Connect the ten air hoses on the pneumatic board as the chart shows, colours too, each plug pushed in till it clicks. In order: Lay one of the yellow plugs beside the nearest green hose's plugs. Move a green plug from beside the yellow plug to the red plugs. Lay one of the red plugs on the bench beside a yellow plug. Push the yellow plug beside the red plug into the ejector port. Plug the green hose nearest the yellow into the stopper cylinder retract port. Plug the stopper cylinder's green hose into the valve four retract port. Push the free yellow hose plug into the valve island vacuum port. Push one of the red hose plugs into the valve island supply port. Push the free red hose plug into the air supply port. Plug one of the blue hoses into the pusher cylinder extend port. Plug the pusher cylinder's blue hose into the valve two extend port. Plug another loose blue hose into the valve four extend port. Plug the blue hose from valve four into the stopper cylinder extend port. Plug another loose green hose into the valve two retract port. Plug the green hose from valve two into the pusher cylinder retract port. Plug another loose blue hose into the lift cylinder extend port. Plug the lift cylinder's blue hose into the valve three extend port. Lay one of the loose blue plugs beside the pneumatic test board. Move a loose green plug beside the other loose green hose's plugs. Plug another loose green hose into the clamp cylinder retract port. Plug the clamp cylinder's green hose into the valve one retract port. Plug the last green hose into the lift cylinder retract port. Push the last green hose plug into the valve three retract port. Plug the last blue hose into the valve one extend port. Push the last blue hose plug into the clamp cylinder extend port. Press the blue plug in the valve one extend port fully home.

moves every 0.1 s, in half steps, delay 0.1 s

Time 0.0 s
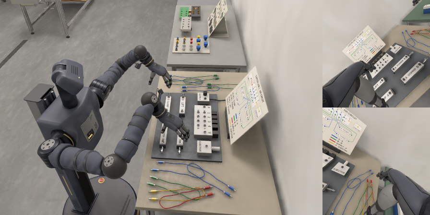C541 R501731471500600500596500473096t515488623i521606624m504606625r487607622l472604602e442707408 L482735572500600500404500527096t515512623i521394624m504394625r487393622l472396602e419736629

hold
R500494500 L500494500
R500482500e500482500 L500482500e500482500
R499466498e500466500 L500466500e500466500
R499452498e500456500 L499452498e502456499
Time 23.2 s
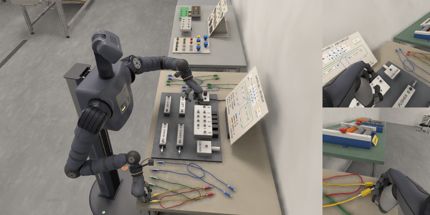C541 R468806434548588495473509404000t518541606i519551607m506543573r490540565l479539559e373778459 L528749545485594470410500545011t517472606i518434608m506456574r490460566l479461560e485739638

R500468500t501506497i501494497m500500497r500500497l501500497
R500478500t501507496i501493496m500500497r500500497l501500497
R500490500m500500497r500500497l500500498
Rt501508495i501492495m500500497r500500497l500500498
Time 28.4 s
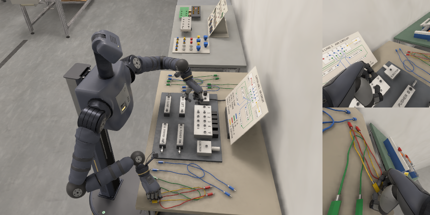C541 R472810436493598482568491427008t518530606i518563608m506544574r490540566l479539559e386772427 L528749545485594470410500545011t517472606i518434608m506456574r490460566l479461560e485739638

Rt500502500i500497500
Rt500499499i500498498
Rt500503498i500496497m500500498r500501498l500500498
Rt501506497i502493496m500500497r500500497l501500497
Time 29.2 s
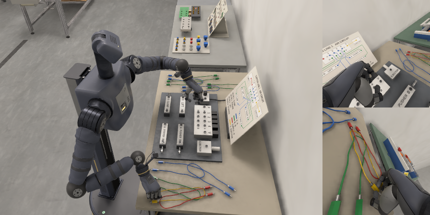C541 R472810437493598482568491427003t518533605i519558606m507544571r490540563l479539557e386772427 L528749545485594470410500545011t517472606i518434608m506456574r490460566l479461560e485739638

R500466500t500504498i501496499m500500497r500500497l500500498
R499462498t500502498i500497499m500500497l500500498
R499466498m500500497r500501498l500501498
R500478500t500502499m500501498
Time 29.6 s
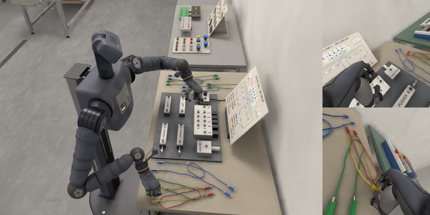C541 R472802436494598482568491427002t518534606i519558608m507544566r490540559l479540553e387772426 L528749545485594470410500545011t517472606i518434608m506456574r490460566l479461560e485739638

R500490500r500502499
hold
hold
R500500500
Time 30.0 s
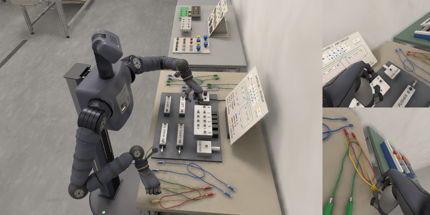C541 R472799436494598482568491427003t518534606i518558608m507545564r490542557l479541552e388772426 L528749545485594470410500545011t517472606i518434608m506456574r490460566l479461560e485739638

hold
R500498503500502500500
R495494519505508496500
R487488540510514493500t500503498i500496499r499500500
R482484566517524489500
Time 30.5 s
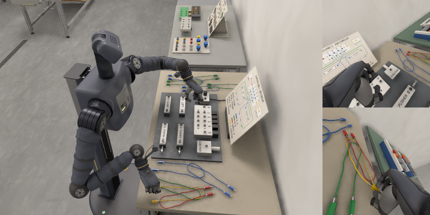C541 R472799438494598484566491425003t518534606i518558608m507545564r490542557l479541552e388773428 L528749545485594470410500545011t517472606i518434608m506456574r490460566l479461560e485739638

R482488582520532487500
R485512567520534487500t501504498i501495498
R483536541519532488500t501505498m500500499r500501499
R462538536515528481500t501504498l500501499
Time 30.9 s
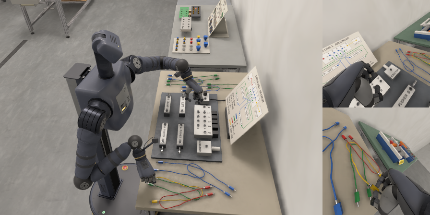C541 R468798453501600498548497412002t518534606i518558608m507545564r490542557l478541552e388780443 L528749545485594470410500545011t517472606i518434608m506456574r490460566l479461560e485739638

R445528544512524476500i501496498e412474527
R455530534507514482500e435474507
R479536516503506490500m500500501l501500501e465482497
R495526504r500500501e488492497
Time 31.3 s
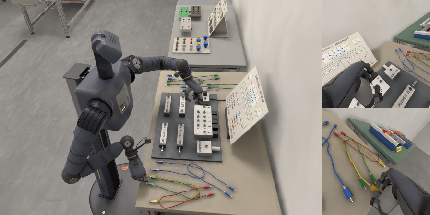C541 R460805461515599505532500405002t518534606i519558608m507545563r490543556l478542551e373776449 L528749545485594470410500545011t517472606i518434608m506456574r490460566l479461560e485739638

Re497498500
R498500501501500502500
hold
R500500500 L498500501
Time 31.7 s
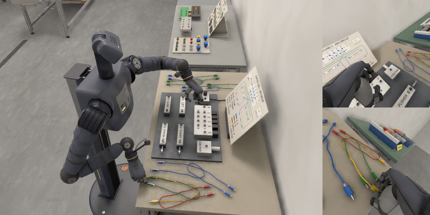C541 R459809462517598506531501405002t518534606i519558608m507545564r490543558l479542552e371775449 L528749545485594470410500545011t517472606i518434608m506456574r490460566l479461560e485739638

hold
hold
hold
hold
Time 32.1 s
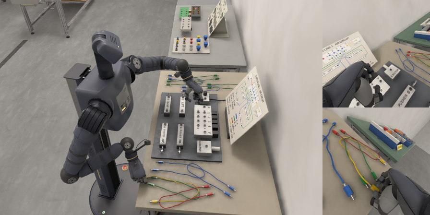C541 R460809462516598506531501405002t518534606i519557608m507545564r490543558l479542552e371776449 L528749545485594470410500545011t517472606i518434608m506456574r490460566l479461560e485739638

hold
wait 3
R499488498499506498500
R498480494500514497500
R496486491502520496500
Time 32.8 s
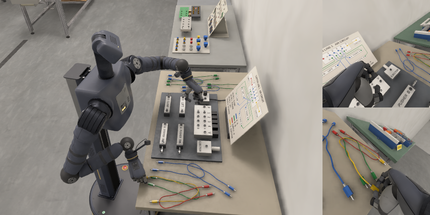C541 R459808462517598505530500404002t518534606i519558608m507545564r490543558l479542552e371776450 L528749545485594470410500545011t517472606i518434608m506456574r490460566l479461560e485739638

R493498488500522497500e493502533
R493506488500520497500e490500540
R496510491500516497500e489500536
R498512494499510498500e494500522
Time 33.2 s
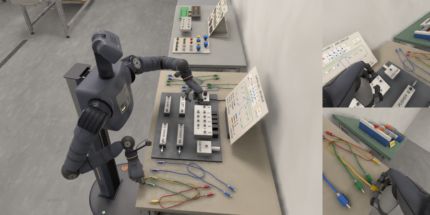C541 R459806459520598504515501401002t518534606i519557608m507545564r490543558l479542552e370776457 L528749545485594470410500545011t517472606i518434608m506456574r490460566l479461560e485739638

R499510498
R500506500
hold
hold
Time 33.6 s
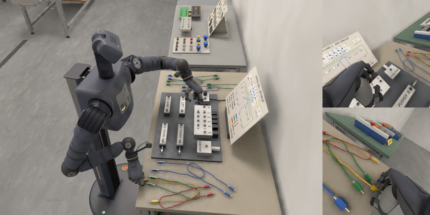C541 R458808459521598502511500401002t518534606i519557608m507545564r490543558l479542552e369776459 L528749545485594470410500545011t517472606i518434608m506456574r490460566l479461560e485739638

hold
R500504500
R499506498t500503499i500497499
R499504498t500501500i500499500
R500502500t500499500i500501500
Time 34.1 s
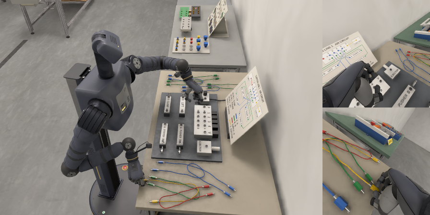C541 R458809459521598502511500401002t518534606i519558608m507545564r490543558l479542552e369776459 L528749545485594470410500545011t517472606i518434608m506456574r490460566l479461560e485739638

Rt500498500i500502500
Rt500496501i500504500
Rt500495501i500505500
Rt500496500i499507499m500499504r500500502l500499502
